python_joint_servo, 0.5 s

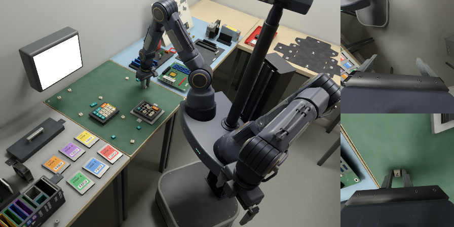R joints 37 28 -32 117 16 21 -5, 211 -505 13, -1 -1 -100, 95 31 -1, 26. L joints 16 -5 -3 92 -19 87 -19, 327 412 358, 0 0 -100, 0 100 0, 110. Torso joints 550. Base. Camera 707 623 1054, -37 -60 -71, -90 42 11
right.servo_j([0.640, 0.493, -0.565, 2.042, 0.273, 0.361, -0.092])
right.gripper.move(0.026)
left.servo_j([0.279, -0.087, -0.058, 1.601, -0.335, 1.513, -0.337])
left.gripper.move(0.110)
torso.move(0.550)
base.move(0.000, 0.000, 0.000)

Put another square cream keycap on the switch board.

right.servo_j([0.622, 0.475, -0.583, 2.045, 0.260, 0.377, -0.082])
right.gripper.move(0.012)
